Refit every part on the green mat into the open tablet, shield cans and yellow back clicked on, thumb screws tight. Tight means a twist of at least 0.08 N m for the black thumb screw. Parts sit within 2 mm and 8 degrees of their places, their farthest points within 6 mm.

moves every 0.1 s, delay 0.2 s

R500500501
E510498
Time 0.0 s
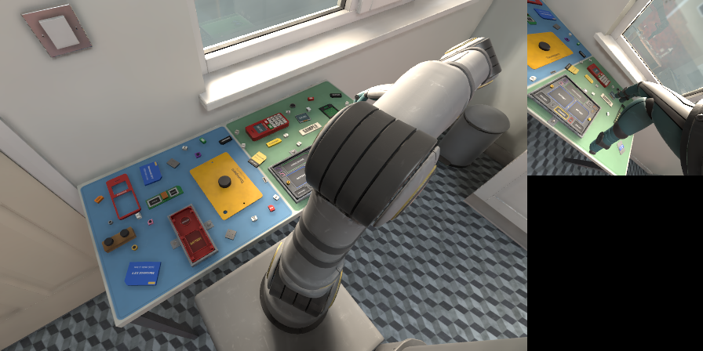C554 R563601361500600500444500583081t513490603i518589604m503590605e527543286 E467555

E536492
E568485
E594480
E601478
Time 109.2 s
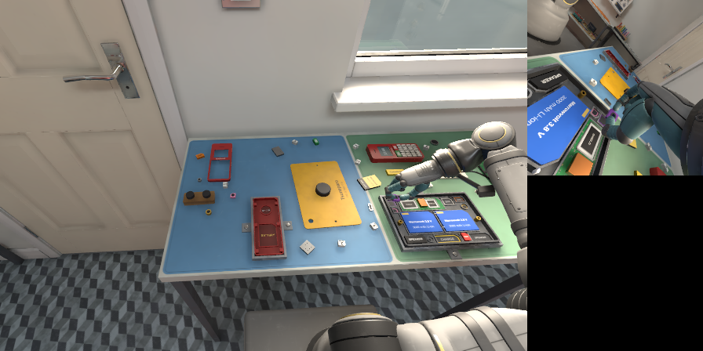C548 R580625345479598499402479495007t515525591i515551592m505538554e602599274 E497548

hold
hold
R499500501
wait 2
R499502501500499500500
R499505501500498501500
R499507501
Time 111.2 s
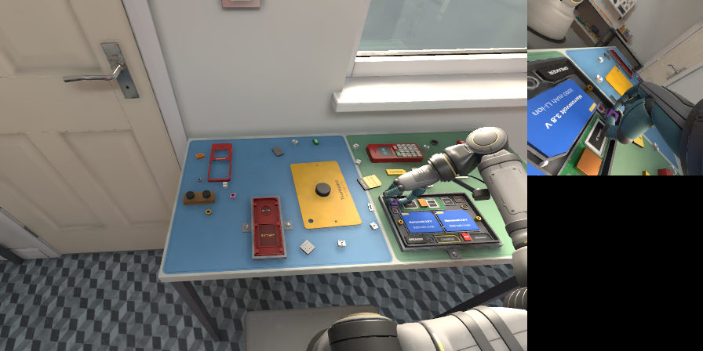C548 R580629344479598498403479493007t515525591i515551592m505538554e603600274 E497548

hold
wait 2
Rt499503498i501497498
R500499501t499501500i500499500
R500498501t500499500i500501500
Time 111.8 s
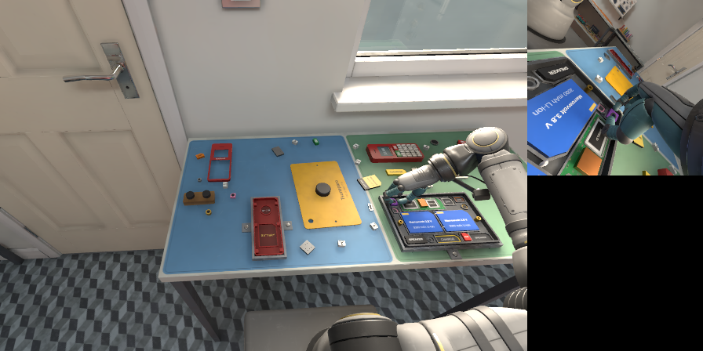C548 R580629345479598498403479493007t515525591i515551592m505538554e603600274 E497548

R500497500i500501500
R499495500t501497500i500502500
R501491500500501500500t500499500i499504500m500499504
R508485500500506499500m500499506
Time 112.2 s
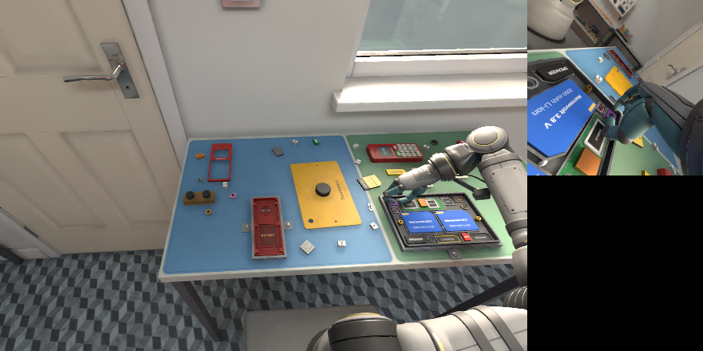C548 R580628345479598498403479493008t515524591i515551592m505538554e603600274 E497548

R519480499500513499500t500501500m500499506e500493489
R536481497500524498500m500500504e501492479
R551485495500534497500t500501500i500500499e501492471
R563491494499542496500e499491464
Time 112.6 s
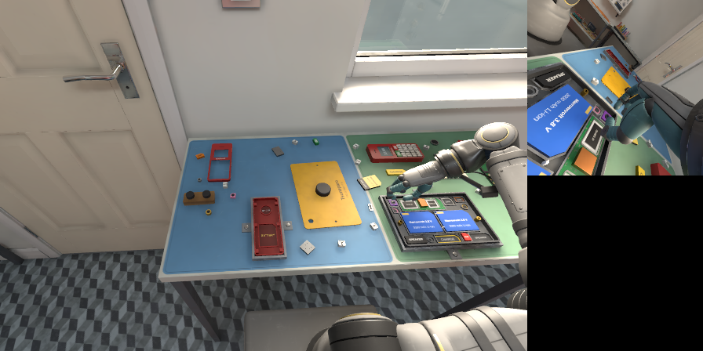C548 R583624344480598500402480498010t515523591i514555592m505536560e602598273 E497548

R569495494498546495500m500500501e497490465
R572498494498548496500e497492469
R574499494497549496500
R574499494497550496500
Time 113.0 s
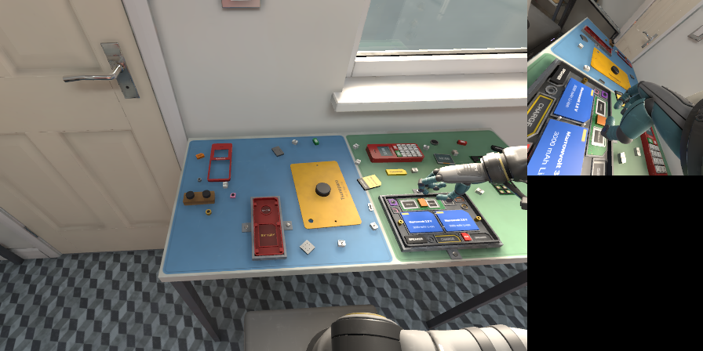C548 R602620343485599507410483540009t515524591i514555591m505536562e602595263 E497548

R574499494496550496500
R574500494496550497500
R575500494496549497500e496489499
R575500495496549498500
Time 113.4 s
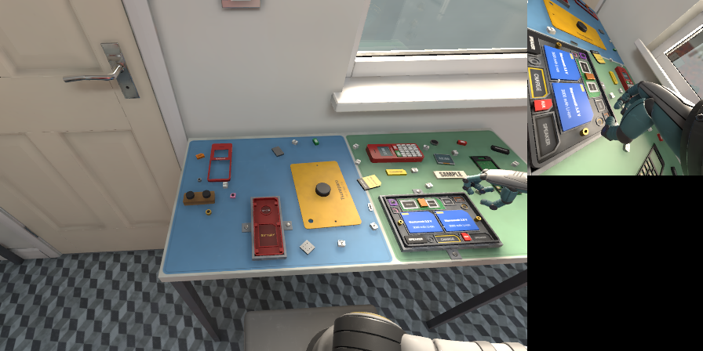C548 R627620341493599509446489584009t515524591i514555591m505536562e600591255 E497548

R574500496495549499500
R572501496495549499500
R569504496495547500500
R560508497496540499500
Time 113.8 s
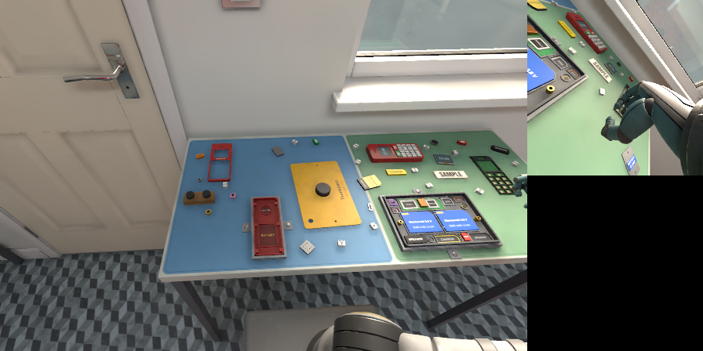C548 R652620339499600505500495600009t515524591i514555591m505536562e599588257 E497548

R547513499497531500500
R530515500498520499500
R515515501499511499500
R506510501
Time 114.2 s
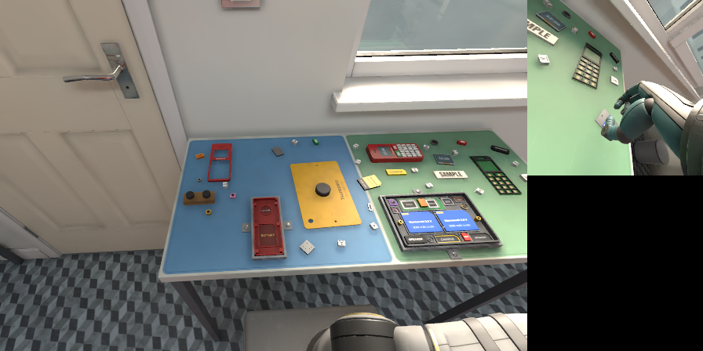C548 R673622337500600501546499589009t515524591i514555591m505536562e600588268 E497548

hold
hold
hold
R499500501
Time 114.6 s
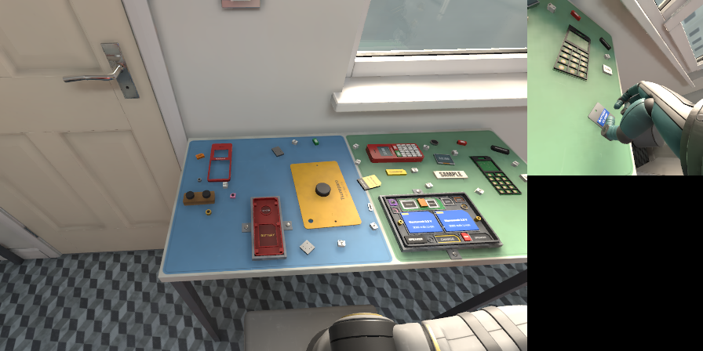C548 R677626337500600500555500584009t515524591i514555591m505536562e600590271 E497548

hold
R499498501
R499495501
R499492501
R500492501
R500493501
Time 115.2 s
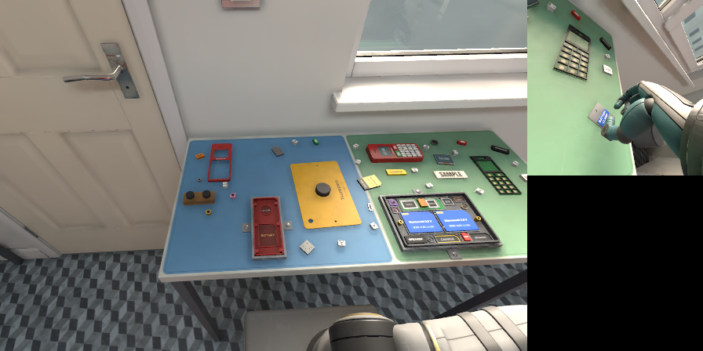C548 R677626337500600500555500584009t515524591i514555591m505536562e600589271 E497548

hold
hold
hold
hold
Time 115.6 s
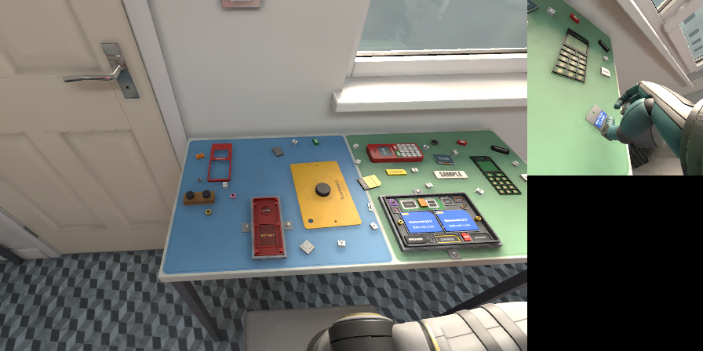C548 R677624337500600500555500584009t515524591i514555591m505536562e600589272 E497548

B498496500
B493487500
B487476500
B485473500
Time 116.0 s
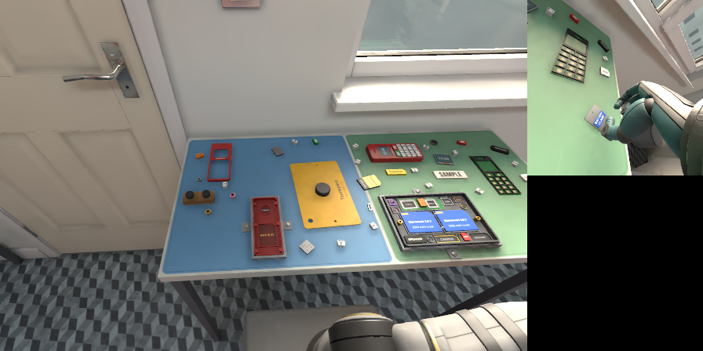C548 R678623337501600500555500584009t515524591i514555591m505536562e600589272 E497548

B489480500
hold
hold
hold
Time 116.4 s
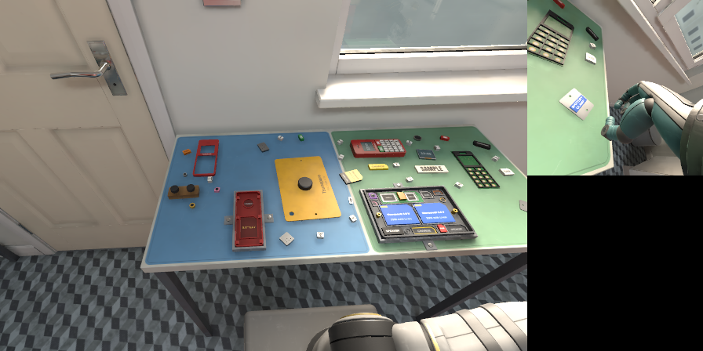C548 R676625334500600500555500583009t515524591i514555591m505536562e597590270 E497548

hold
R500500500
hold
hold
R493500503500499500500t499494500i499505500
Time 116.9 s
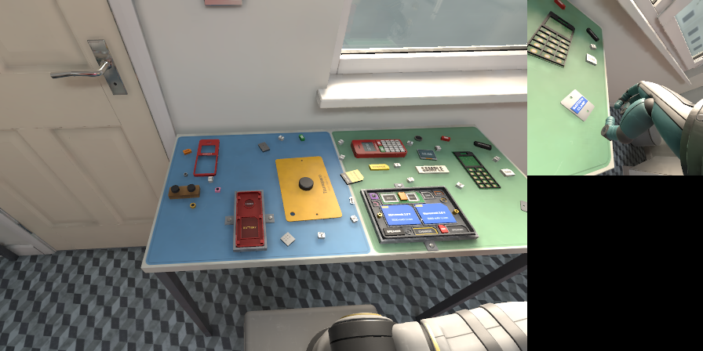C548 R676625335500600500555500583009t515524591i514555591m505536562e598590270 E497548

R486500507500498500500t499489501i499511500
R476501512500497500500t499489500
R470503514500496500500
R474506512500496501500t499497499
R482508508
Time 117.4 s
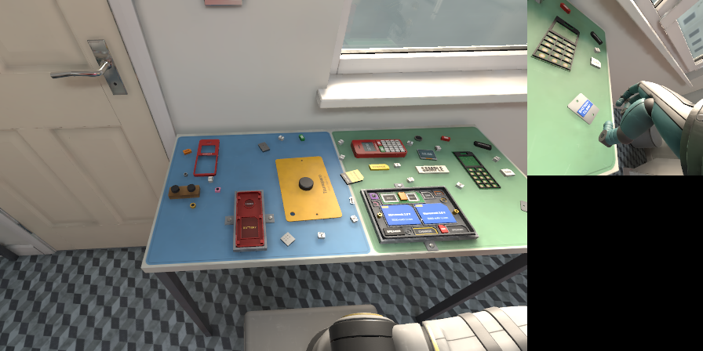C548 R673625336500600500554500584023t514515591i514564592m505536562e598588267 E497548

hold
hold
R499501501
hold
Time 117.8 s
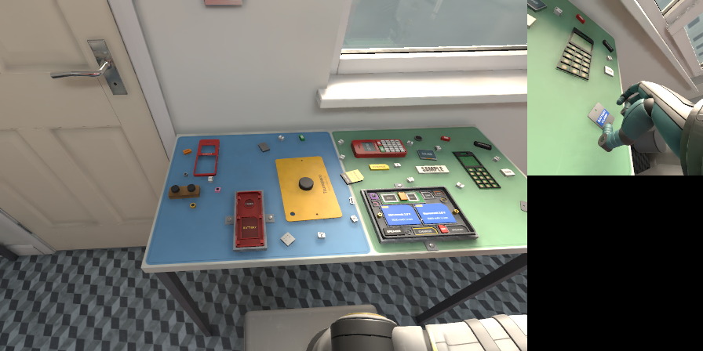C548 R666628340500600500551500586027t513512590i513566591m505536562e597585264 E497548

hold
R500501501
R499503501
R499504501500500499500
R498505501
R499506501
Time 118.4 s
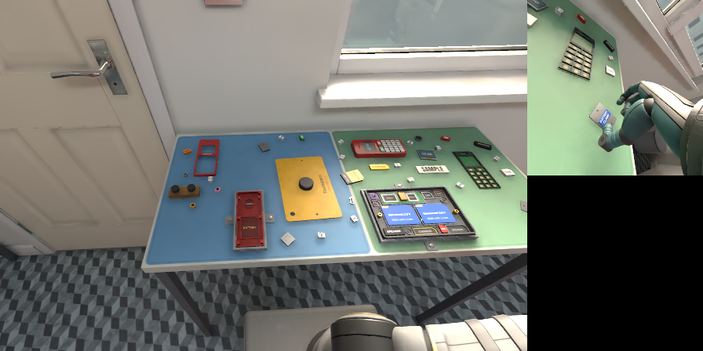C548 R666628340500600500551500586027t513512590i513566591m505536562e597585264 E497548

R499506501
R499506501
R499506501
R499506501
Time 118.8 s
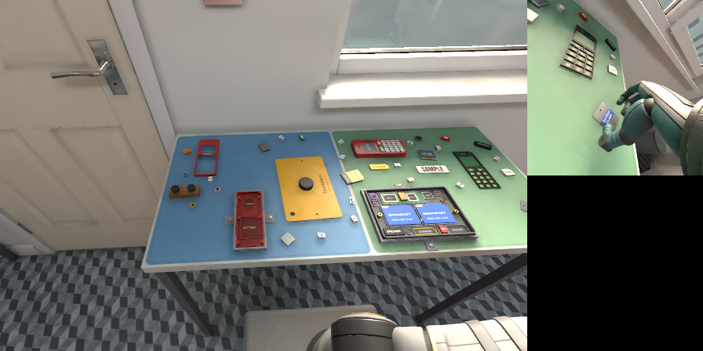C548 R665630340500600500551500586027t513512590i513566591m505536562e597585263 E497548

R499506501
R499506500
R500505500
R500504500
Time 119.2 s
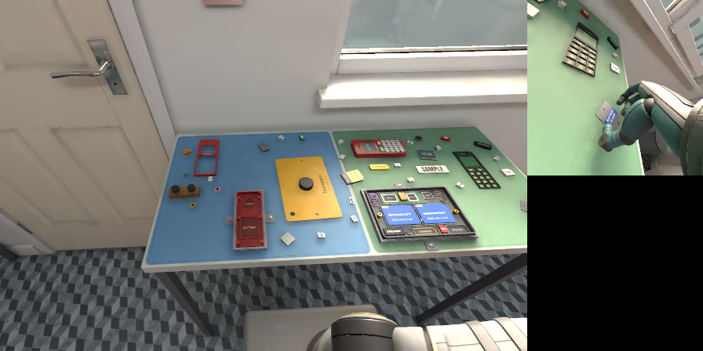C548 R665632340500600500551500586027t513512590i513566591m505536562e597586263 E497548

hold
hold
hold
Rt500504500i500495500
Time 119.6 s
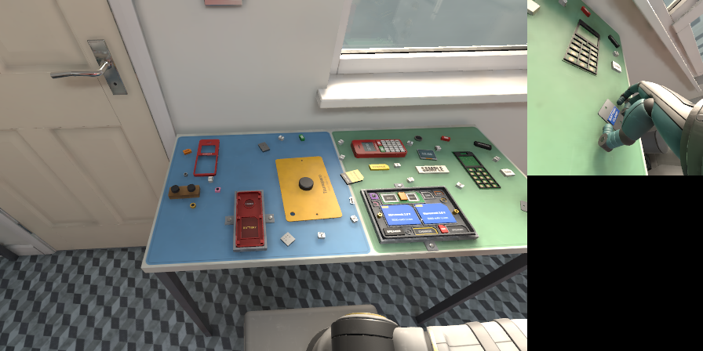C548 R665634340500600500551500586027t513512590i513566591m505536562e597586262 E497548

hold
hold
Rt501503500i501495500
hold
Ri501496500
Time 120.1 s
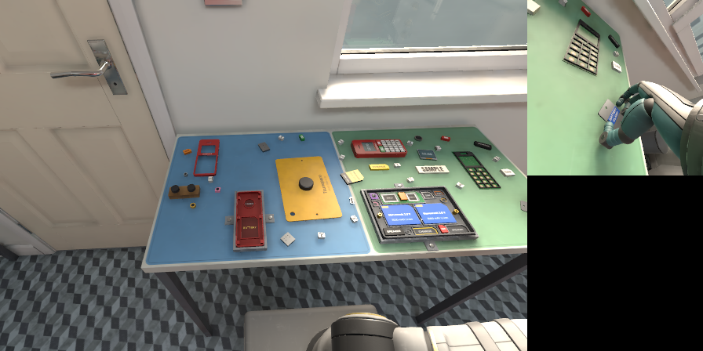C548 R665634340500600500551500586021t513516590i514562591m505536562e597586262 E497548

Rt500499500i500500501
Rt500501500i500498500m500500499
Rt500502499i500497499m500500497
hold
Rt500504499i500495499m500500497
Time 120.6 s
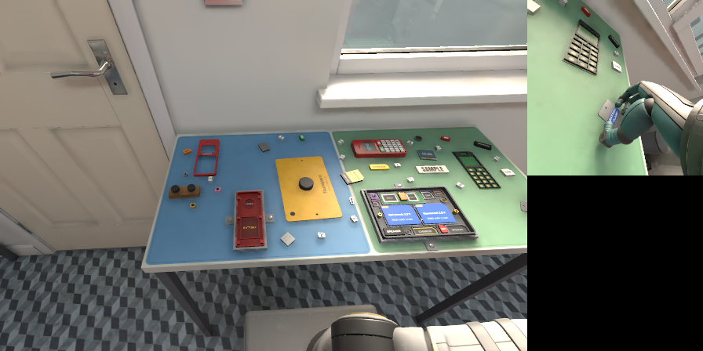C548 R665634340500600500551500586019t514516591i514559591m505536562e597586262 E497548

Rm500500497
Ri501495499
R500501501m500500497
hold
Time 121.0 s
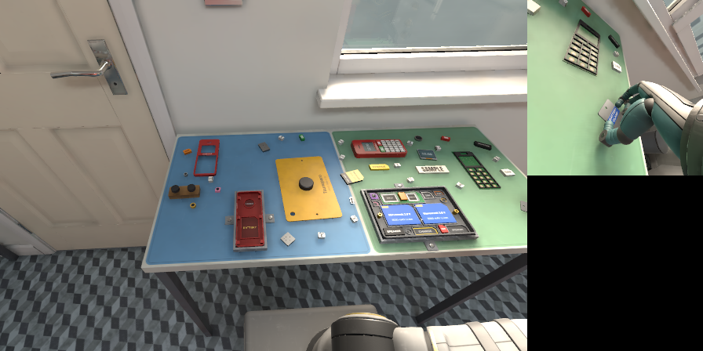C548 R665634340500600500551500586018t514517591i514559592m505536558e597586262 E497548

hold
R500497501
R500491501m500501499
R500479501
R499469501
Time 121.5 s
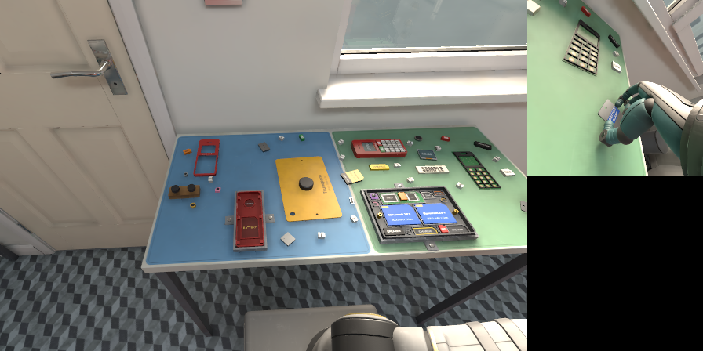C548 R665633340500600500551500586018t514517591i514559592m505536555e597586262 E497548

R499469501
R499476500
R499486500
hold
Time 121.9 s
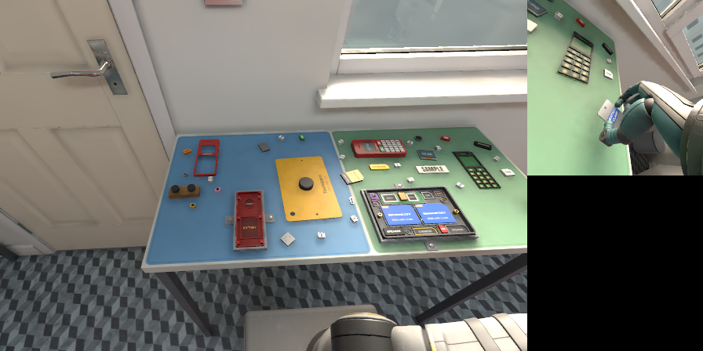C548 R665625340500600500551500586018t514518591i514559592m505537554e596584264 E497548

hold
hold
hold
B499504500
R500500501 B497515500
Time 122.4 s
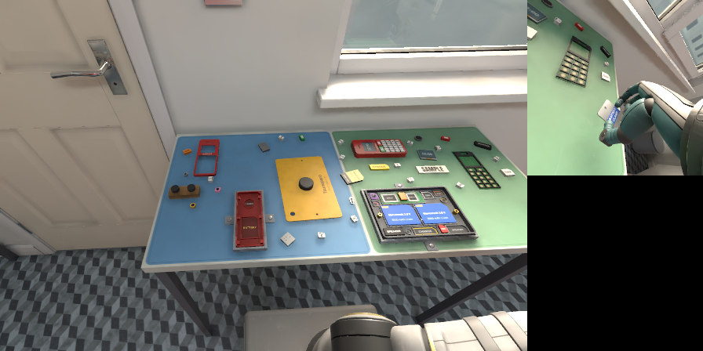C548 R665622340500600500551500586018t514518591i514559592m505537554e595583265 E497548

B493531500
B490544500
B488552500
B488553500
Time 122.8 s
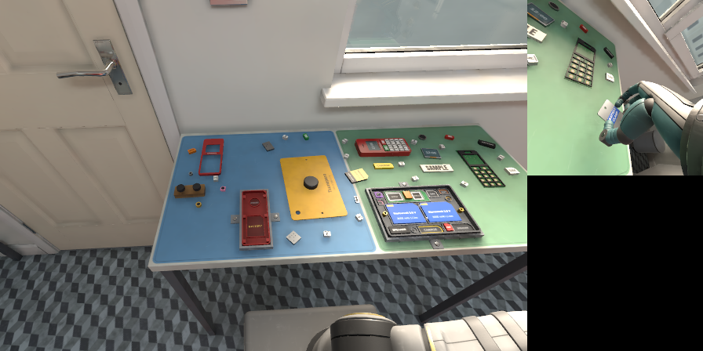C548 R661622342500600500550500587018t514518591i514559592m505537554e592582265 E497548

B489548500
B492537500
B495522500
hold
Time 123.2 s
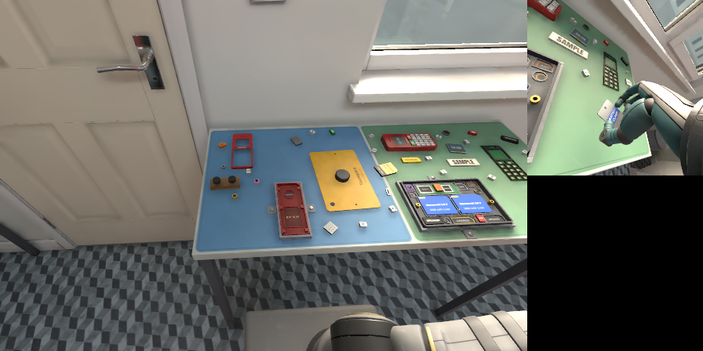C548 R661620338501600500551500586018t514518591i514559592m505537554e591581263 E497548

hold
hold
hold
hold
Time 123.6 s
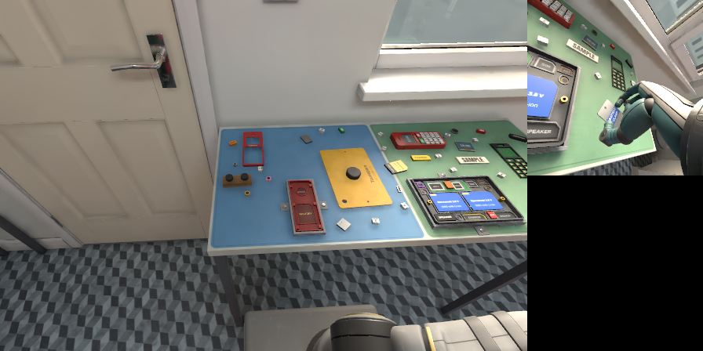C548 R667622339500600500550500587018t514518591i514559592m505537554e598582262 E497548

R496499501500502500500
R492500501500505500500
R484500502500511500500
R475500503500517500500
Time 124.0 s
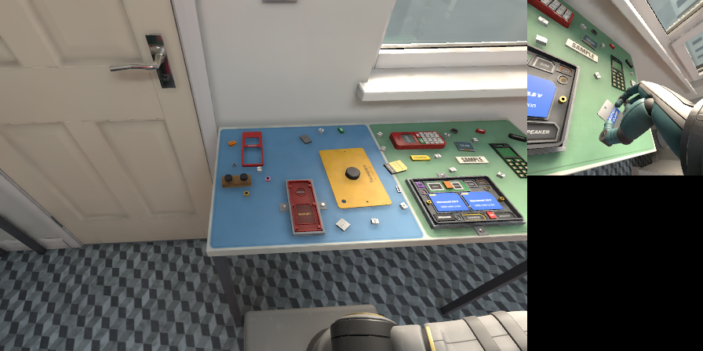C548 R666622339500600500550500587018t514518591i514559592m505537554e597582262 E497548

R463500504500525500500
R454502505500531500500
R447503505500537500500
R443503505500539501500e446457522
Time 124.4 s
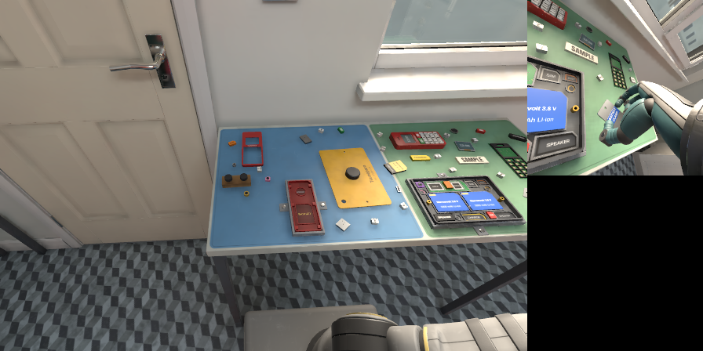C548 R659621340500600500564500577018t514518591i514559592m505537554e591573259 E497548

R443502504500540501500e450467524
R446502504500539500500e459478522
R453505504500534500500
R462507504500528500500
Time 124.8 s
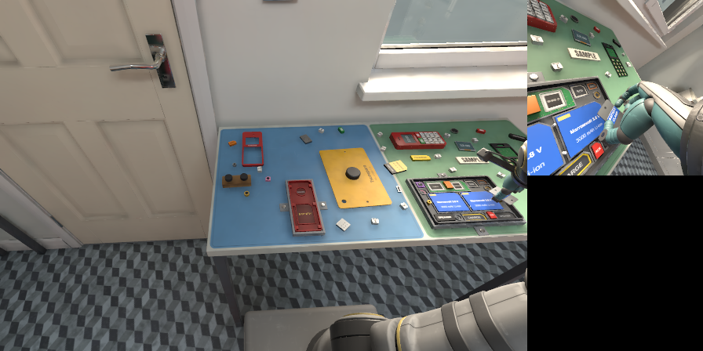C548 R640623341500600500590500543018t514518591i514559592m505537554e574557265 E497548

R475509502500519500500
R486510502
R495507501500504500500
R498504501
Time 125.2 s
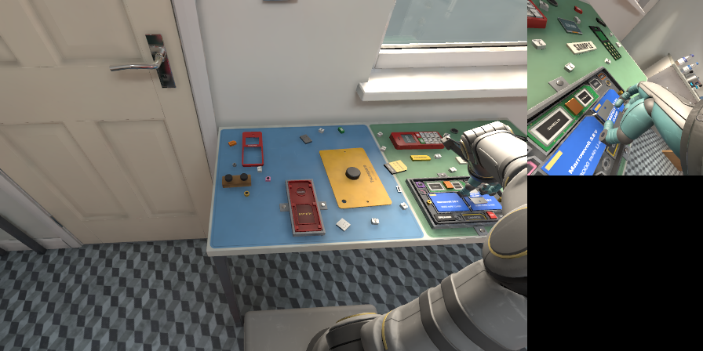C548 R627625342500600500600500510018t514518591i514559592m505537554e566554270 E497548

hold
hold
hold
R501502500
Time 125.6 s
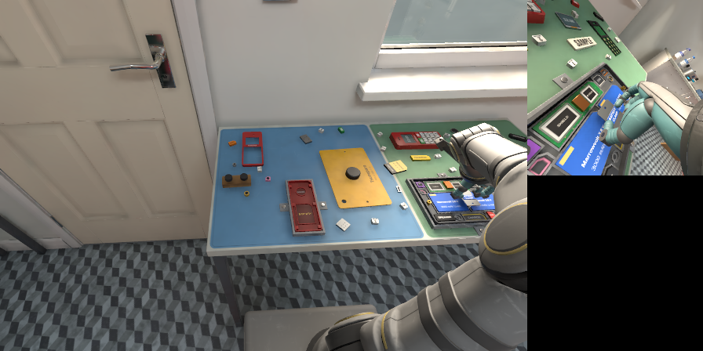C548 R625627342500600500600500506018t514518591i514559592m505537554e566554271 E497548

R502504500
R501505500
R501504501
R500504501
hold
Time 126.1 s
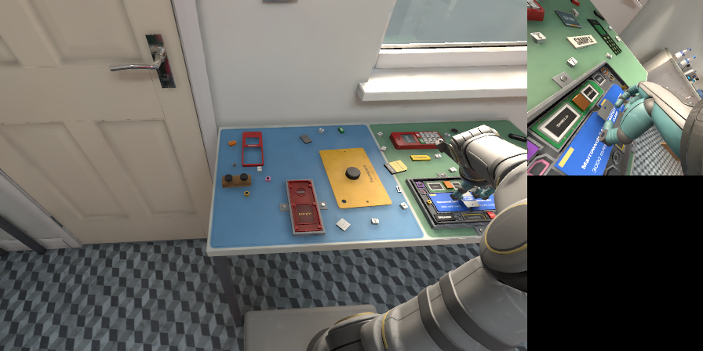C548 R626628342500600500600500506018t514518591i514559592m505537554e566554271 E497548

R500503500
hold
R500502500
hold
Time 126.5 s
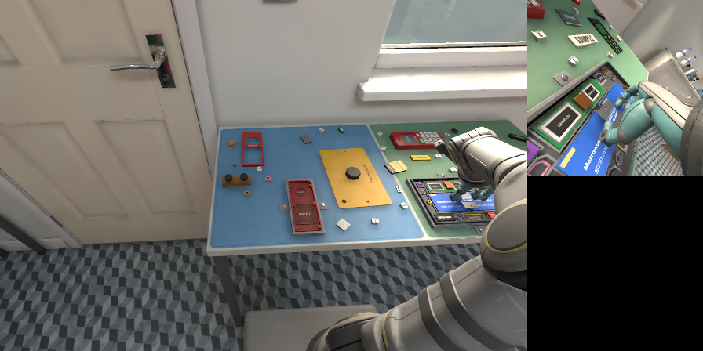C548 R626629342500600500600500506018t514518591i514559592m505537554e567555272 E497548

R500501501
hold
hold
hold
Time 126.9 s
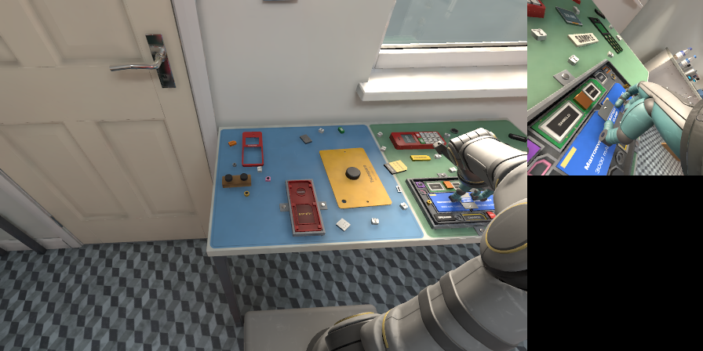C548 R626629342500600500600500506018t514518591i514559592m505537554e567555272 E497548

Rt499501499i500497499
R500499500t501500500i500499500
Rt500499500i500501500
Rt500498500i500502500
Rt500497500i500503500
Rt500499500i500503500m500499504
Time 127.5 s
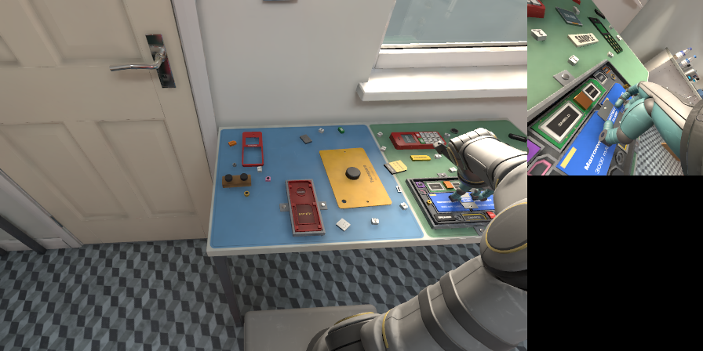C548 R626629342500600500600500506019t514517591i514559592m505537554e567555272 E497548

Rm500500505
Ri499501499m500500505
R500499501m500500504
hold
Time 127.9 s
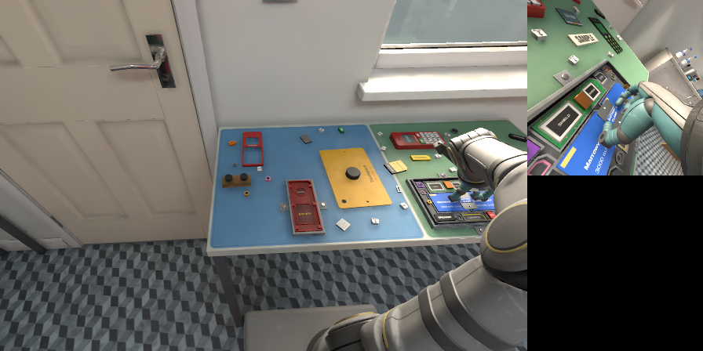C548 R626629342500600500600500506022t514515591i514563592m505537558e567555272 E497548

R500496501m500500502
R500494500
R496489503m500500501
R489484508500499500500
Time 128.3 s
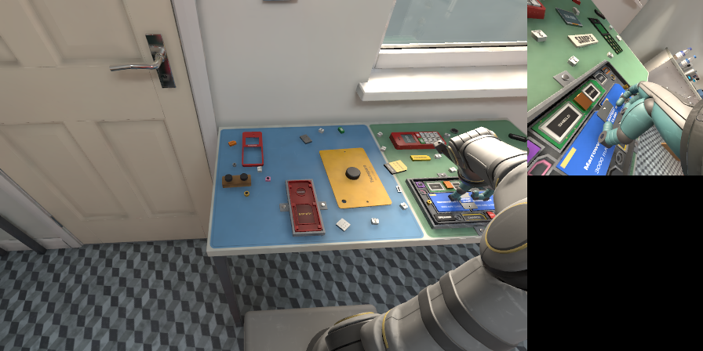C548 R626628342500600500600500506022t514515591i514563591m505537562e567555272 E497548

R477481516500498500500
R464483525500496500500
R453487533500494500500
R445493538500493500500e497501512
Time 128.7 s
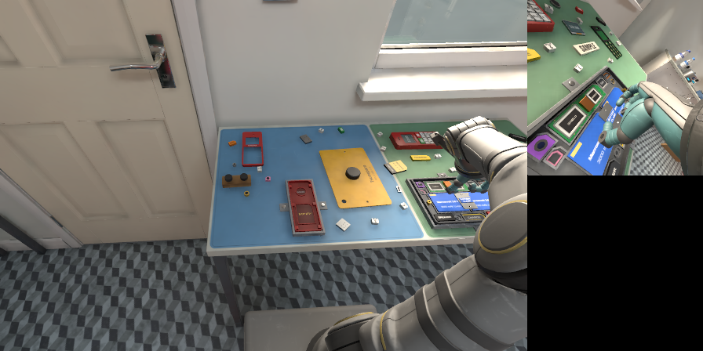C548 R621623345500600500600500508022t514515591i514563591m505537562e565554272 E497548

R441496541500493500500
R439499542500492500500
R438499543500492501500
R438500542500492501500
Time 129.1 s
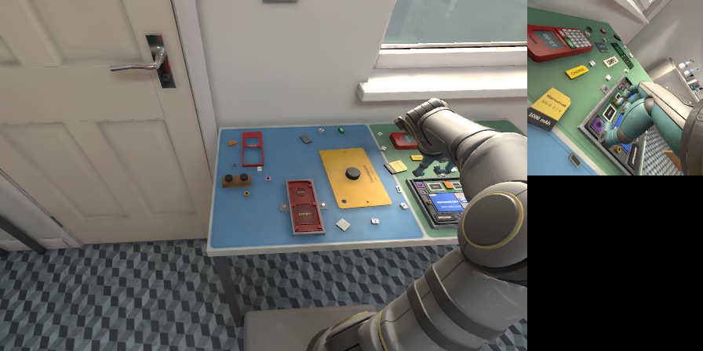C548 R603621357500600500599500515022t514515591i514563591m505537562e563554275 E497548

R438500542500492501500
R438500542500492500500e498517535
R438500542500492500500e496520538
R439500542500493500500
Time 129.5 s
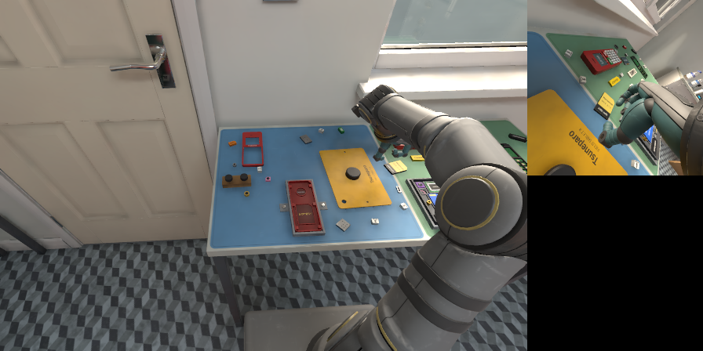C548 R582621371500600500597500525022t514515591i514563591m505537562e562557284 E497548

R439500543500492500500
R438500542500492500500
R439502542501492500500
R440503540501493500500
